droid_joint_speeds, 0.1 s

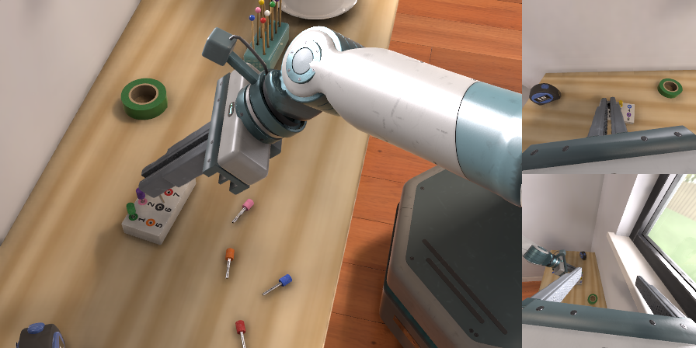R joints 54 71 -19 140 -109 77 30, 554 -316 431, 81 29 -51, 42 -89 16, 128. L joints 79 18 -104 93 -147 46 68, 731 -79 73, 60 -42 -68, -57 -82 0, 8. Torso joints 728. Camera 873 422 710, -31 -55 -78, -86 51 -2

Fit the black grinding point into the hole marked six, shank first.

[-0.01, 0.01, 0.01, 0.00, 0.00, -0.01, 0.00, 0.00, -0.31, 0.11, 0.17, 0.10, -0.77, -0.04, 0.28, 1.00, 0.000]
